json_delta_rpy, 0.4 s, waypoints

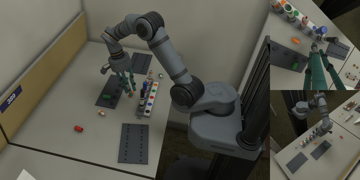R 462 -72 856, -33 6 -94, -93 17 34, 33. Base. Camera 223 851 1705, 17 -73 -66, -97 -26 3

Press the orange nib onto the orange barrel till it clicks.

{"arm": {"position": {"x": 44.0, "y": 47.0, "z": -36.9}, "rotation": {"roll": 0.9, "pitch": -27.4, "yaw": -10.0}}}
